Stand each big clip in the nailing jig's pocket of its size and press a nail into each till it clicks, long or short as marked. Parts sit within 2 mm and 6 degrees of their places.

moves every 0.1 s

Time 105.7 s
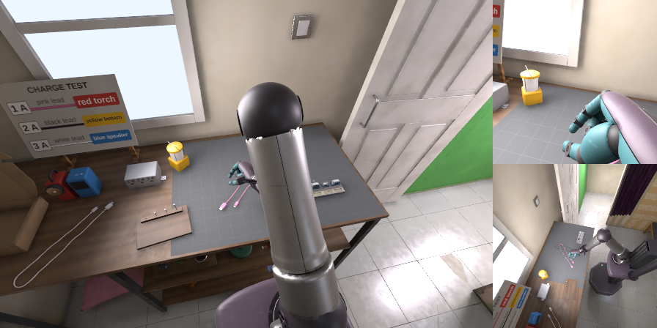C546 R484662385441579515488473596004t515533625i516560625m507544574r491540566l479539559e509548324

R444500487497490487500
R452500489496493481500
R457499490497495478500
R461499490497495477500
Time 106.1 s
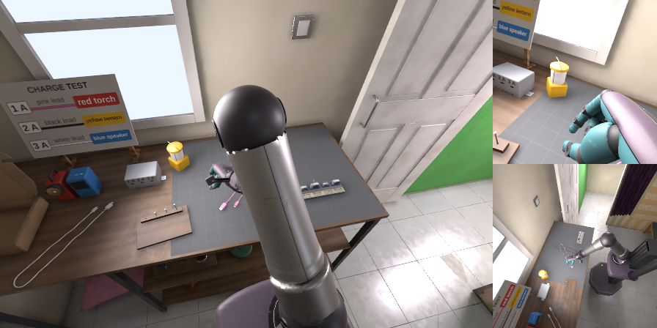C546 R468663381452588506475480595004t515533625i516560625m507544574r491540566l479539559e501544315

R462500491498495477500
R461500491499495476500
R457501490499495476500
R452502488500494478500
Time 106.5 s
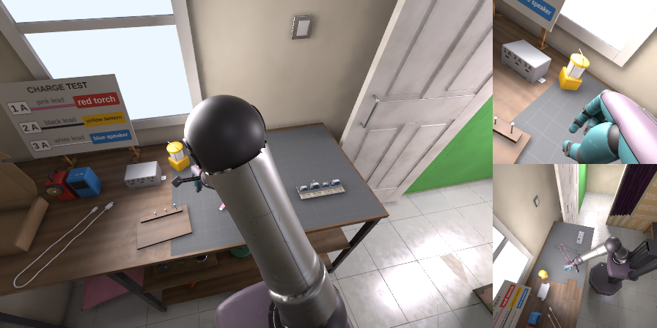C546 R456664378478598502465491593004t515533625i516560625m507544574r491540566l479539559e493543305

R448505486500493482500
R450511486500493487500
R457516488500494492500
R470520492
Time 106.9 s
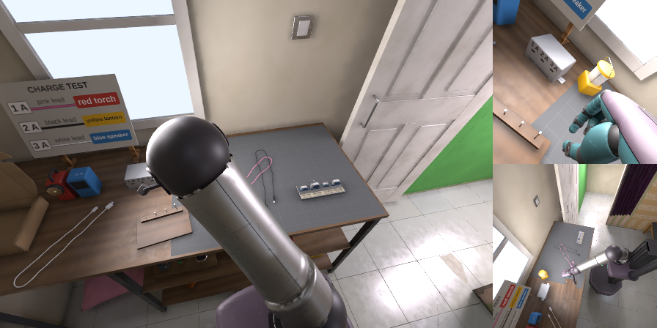C546 R437667373499600500456500590004t515533625i516560625m507544574r491540566l479539559e482548301

R483522495
R494519498
hold
hold
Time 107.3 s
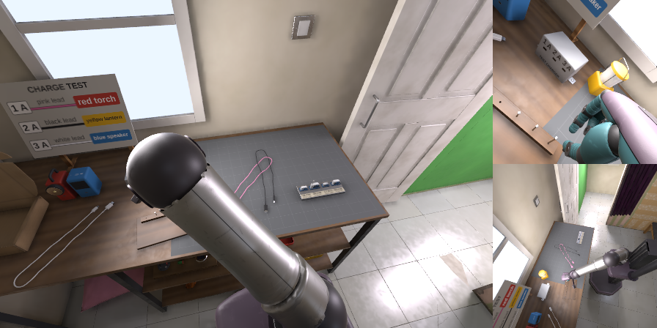C546 R433674372501600500455500589004t515533625i516560625m507544574r491540566l479539559e476553301

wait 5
R502499500
hold
hold
hold
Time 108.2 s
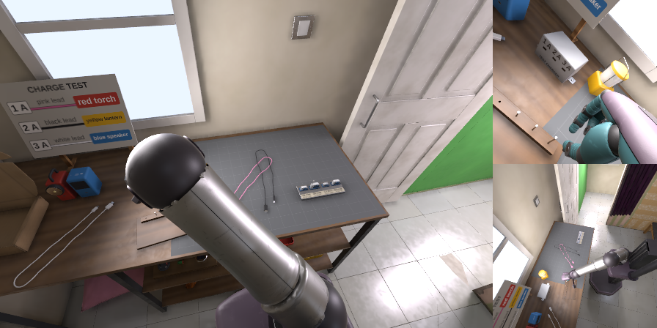C546 R433674373500600500455500589004t515533625i516560625m507544574r491540566l479539559e476553301

R499505498
R498510498
R496515498
R496516498
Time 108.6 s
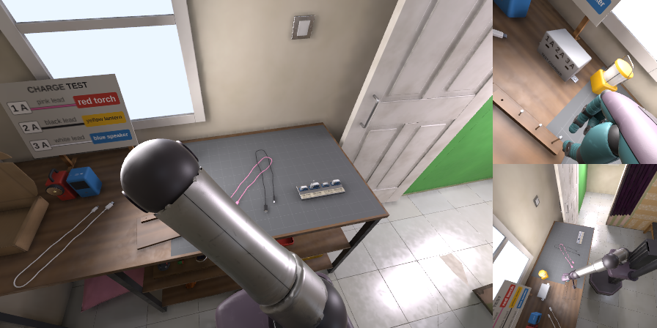C546 R432677372501600500455500589004t515533625i516560625m507544574r491540566l479539559e473555301

R497516498
R500515498
R501512499
R501509500
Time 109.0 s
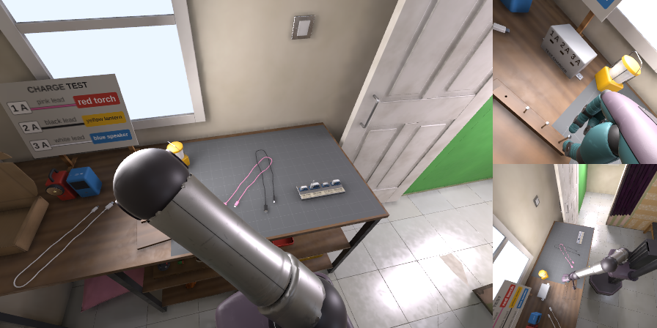C546 R432682372500600500455500589004t515533625i516560625m507544574r491540566l479539559e469559301

R501506499
R501504499
R501501499
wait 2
Rt500506500i500495500
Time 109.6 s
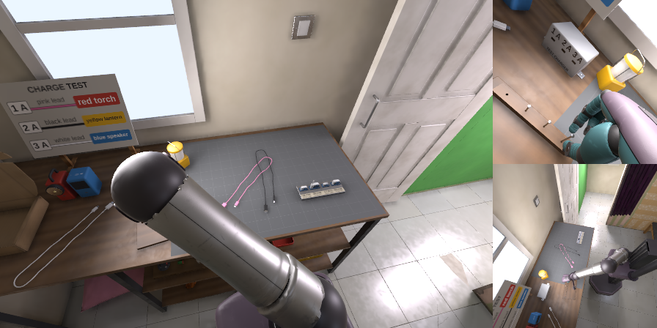C546 R432684372500600500455500589004t515533625i516560625m507544574r491540566l479539559e468561301

hold
Rt500506500i501495500
Rt500506500i501495500
Ri501495500
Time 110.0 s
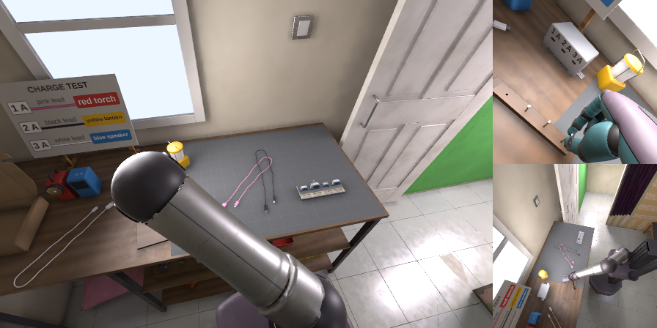C546 R432684372500600500455500589000t515539625i516555626m507544574r491540566l479539559e468561301

Rt500503499i500498499
Ri500498498m500500498r500500499l500501499
Ri500498498r499500498
Ri500501499
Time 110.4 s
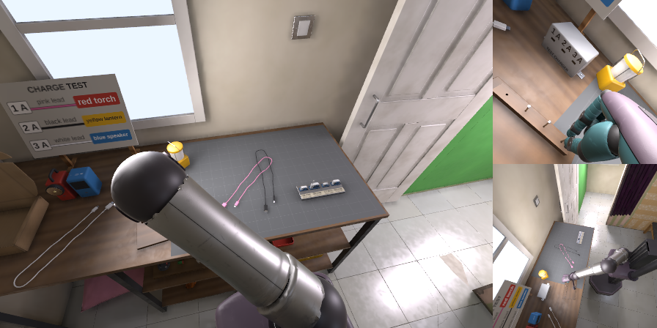C546 R432684372500600500455500589000t514538625i517552626m507544573r490540565l478539558e468561301

Rt502504498i500502499m500500499l500500499
Rt501502499i500501500
Rt500499501i500499500m500500501r501500501l500500501
Rt499496501i500500501m500500501l500500501
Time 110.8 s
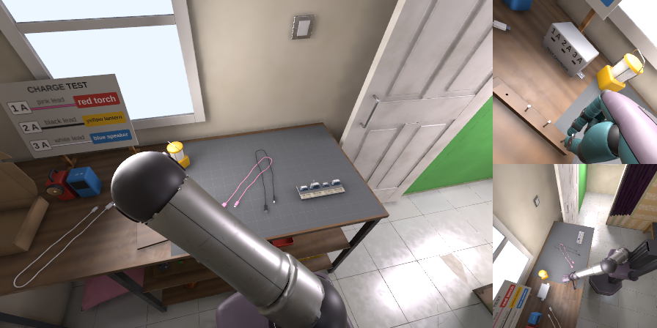C546 R432684372500600500455500589000t515538625i516555626m507544572r490540564l478540558e468561301

Rt500495500i500502500
Rt500492500i499508500
Rt501496500i499508500m500500501
Rt501499500r499500501l501500501
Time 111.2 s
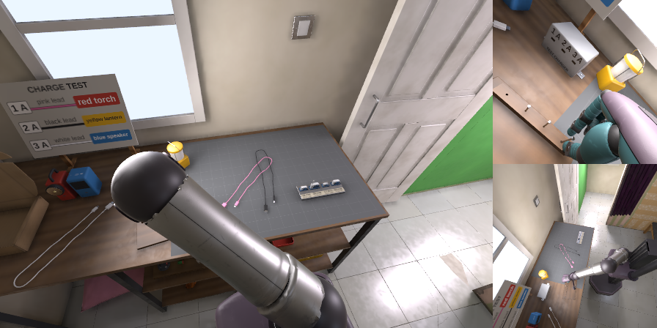C546 R432684372500600500455500589003t514532625i516555627m507544573r491540565l478540559e468561301

Ri500503498
Rt500502499i500501499
hold
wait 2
R502496500
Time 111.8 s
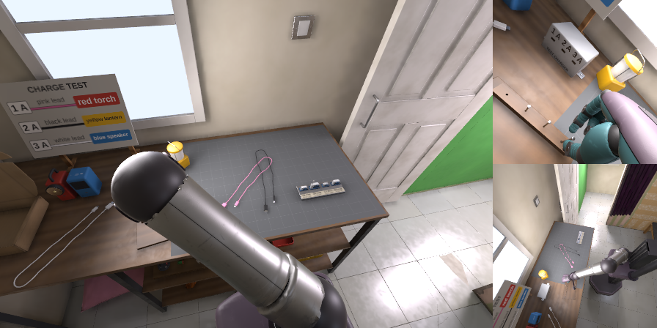C546 R432684372500600500455500589004t515533624i516560625m507544574r490540566l479540560e468561301

R503491500
R504484500
R505479500
R505477500
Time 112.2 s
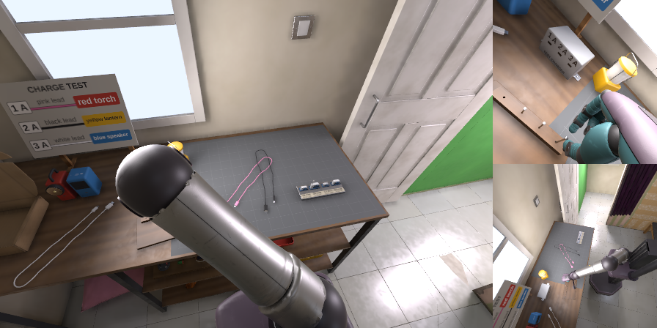C546 R432679372500600500455500589004t515533624i516560625m507544574r490540566l479540560e471558301

R505477501
R504482500
hold
hold
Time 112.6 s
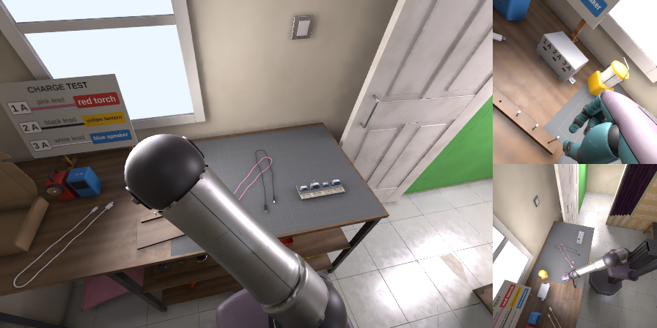C546 R433674372500600500455500589004t515533624i516560625m507544574r490540566l479540560e475553301

hold
R500504500
R499510500
R498515500
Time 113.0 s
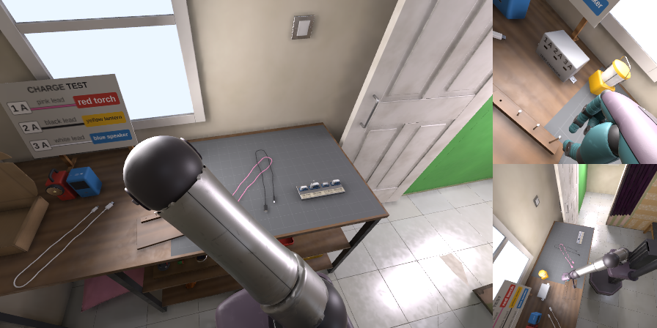C546 R433675372500600500455500589004t515533624i516560625m507544574r490540566l479540560e474554301

R497517500
R498516500
R499515500
R501512500
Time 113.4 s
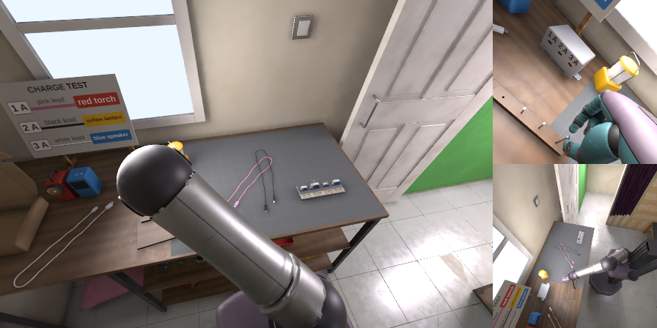C546 R432682373500600500455500589004t515533624i516560625m507544574r490540566l479540560e470558302

R501509500
R502506499
R501504499
hold
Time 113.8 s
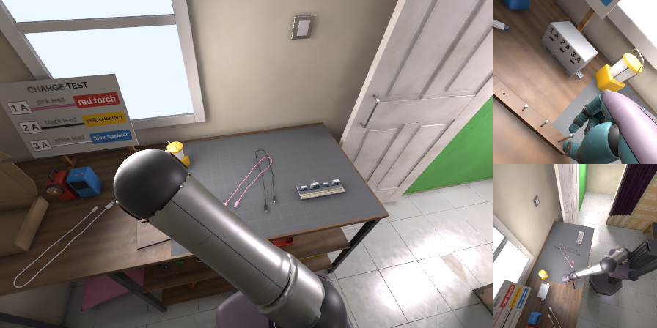C546 R432684373500600500455500589004t515533624i516560625m507544574r490540566l479540560e468561302

hold
hold
Rt500505500i500495500
hold
Ri501495500
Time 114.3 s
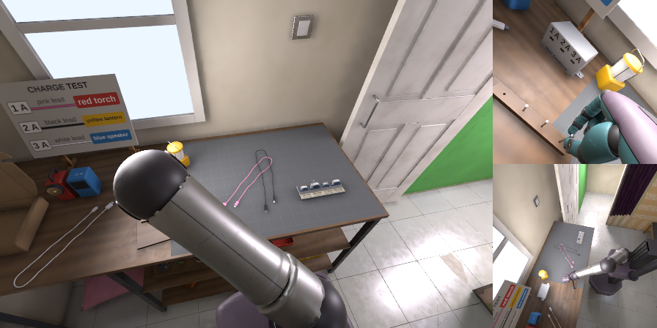C546 R432684373500600500455500589000t515537624i516556626m507544574r490540566l479540560e468561302

Rt500504500i501494500
Rt500504500
Rt500502500
Rt500502499r500500499l500500499
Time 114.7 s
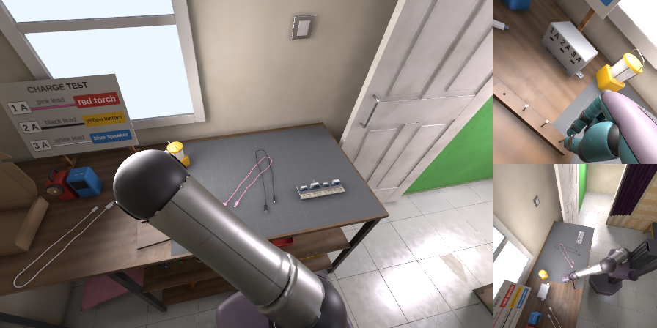C546 R432684373500600500455500589000t515538625i517554626m507544574r490540566l479540560e468561302

Rm500500499r500500498
Ri500498499m500500498l500500498
hold
hold
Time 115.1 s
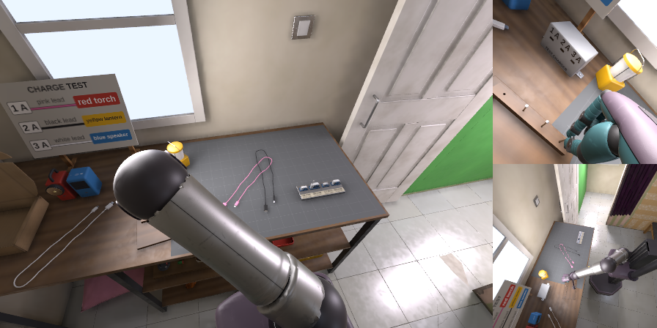C546 R432684373500600500455500589000t515537625i517551625m507544572r490540564l478540558e468561302

R501497500
R501494500
R501489500
R502485500
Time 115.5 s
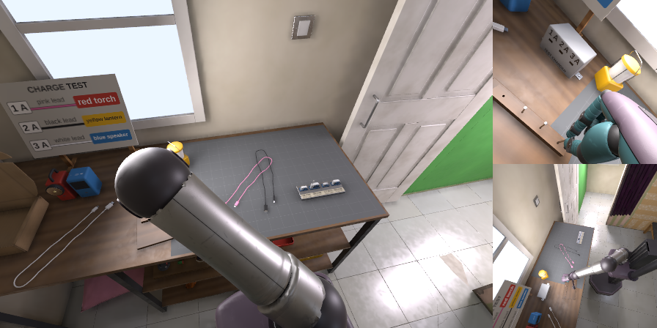C546 R432683373500600500455500589000t514537625i517551625m507544572r490540564l478540558e469560302

R503476500
R505468501500502501500
R515460504500504503500
R529458507500506506500
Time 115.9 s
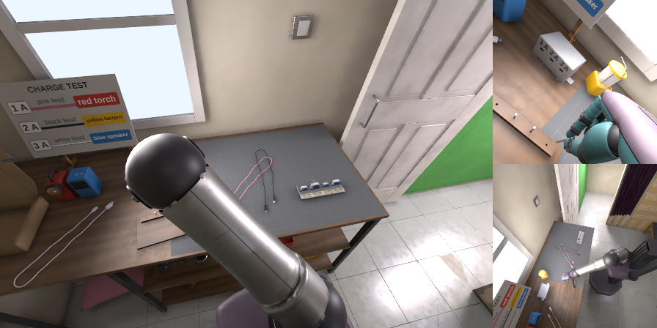C546 R433673373499600500457499590000t514537625i517551625m507544572r490540564l478540558e476553301

R545466512500508512500
R554477514500508518500e540478512
R556488514500508522500
R553494512500507523500
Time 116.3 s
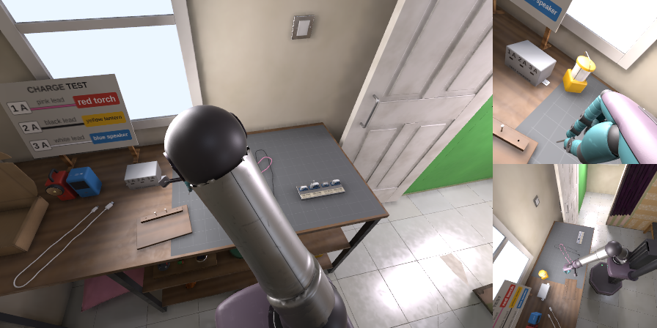C546 R449664378482598502466492594000t514537625i517551625m507544572r490540564l478540558e489544304

R549497511501506523500
R547498510502505524500
R547498510503505524500
R550499509503506523500e521512535
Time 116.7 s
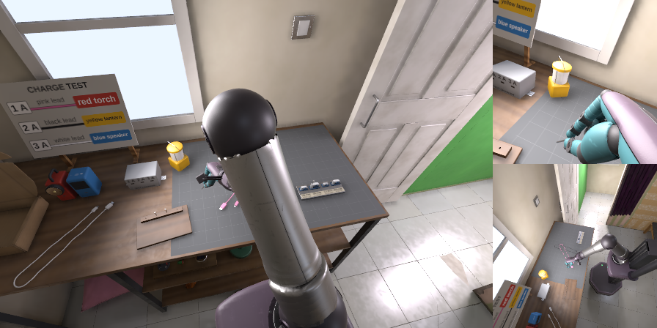C546 R466663382453588507478481596000t514537625i517551625m507544572r490540564l478540558e499545314

R556499510504508519500
R562498511503510515500
R566498511503512509500
R568498510501514505500
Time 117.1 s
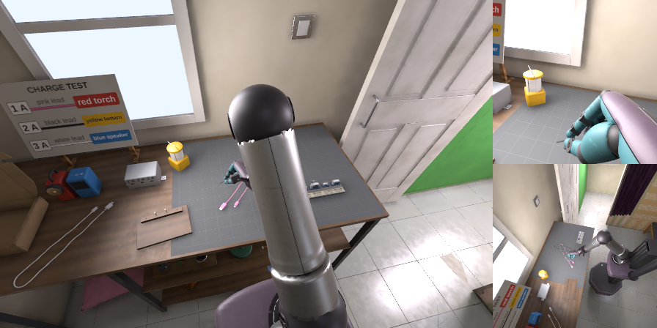C546 R483662386441579515491475596000t514537625i517551625m507544572r490540564l478540558e507548324

R568498509501515502500
R568498509500515501500e519502509
R568498509500515500500
R568499509500515500500
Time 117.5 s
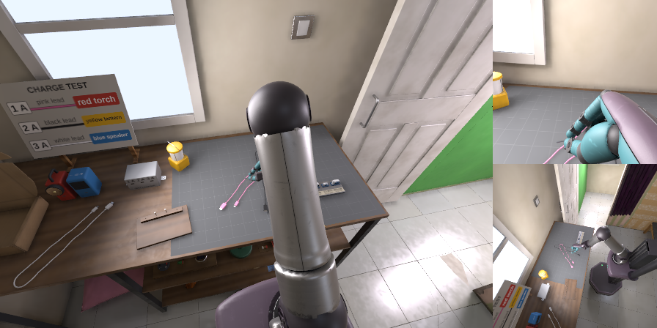C546 R509661390443578527510474596000t514537625i517551625m507544572r490540564l478540558e514549327

R568499509501516500500
R568500509501516500500
R567501509500516500500
R567501509500516499500e519508511
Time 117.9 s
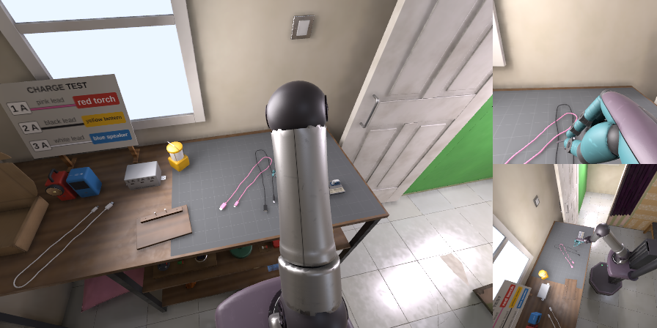C546 R533662393449578537528474592000t514537625i517551625m507544572r490540564l478540558e522551330

R565501509497516496500e512503505
R561501508493516491500e504499499
R553500508488515487500e496493492
R546499508485514485500e490491489
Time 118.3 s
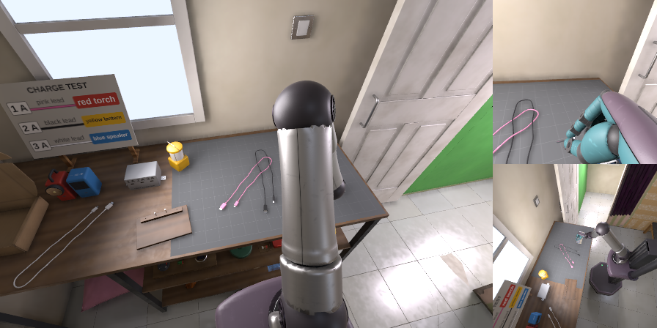C546 R553663396464585538542478588000t514537625i517551625m507544572r490540564l478540558e525551331

R541499508484512484500
R538499508483511483500
R538500508482510483500
R538500509482510484500
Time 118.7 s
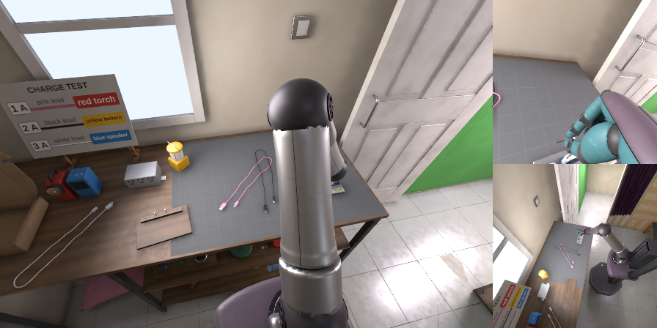C546 R568663399485596522550488586000t514537625i517551625m507544572r490540564l478540558e522548328

R538501508483509486500
R538501508486508488500
R540501508488507489500
R545503509490507491500e565501495
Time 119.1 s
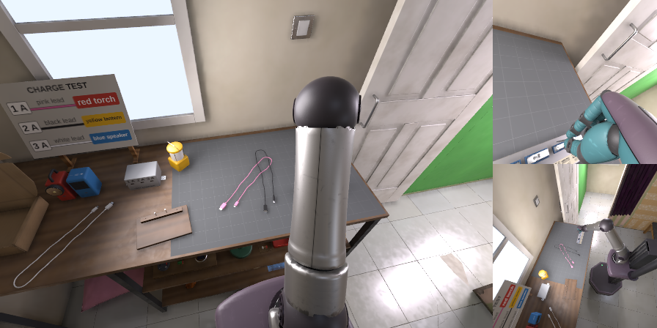C546 R581665401500600506557495582000t514537625i517550625m507544572r490540564l478540558e532547327

R550507510491507492500e565509499
R546514508494506495500e546517508
R536522505497504498500e524521516
R521525503e504521521
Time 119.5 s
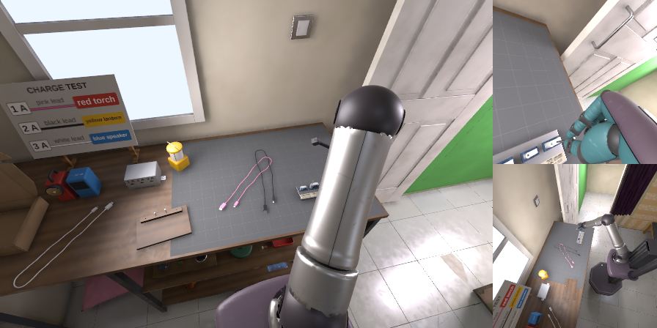C546 R596670403506600499562497578000t514537625i517550625m507544572r490540564l478540558e550551328

R510523501500501500500e491518522
R502515500e488512516
Re491506509
hold
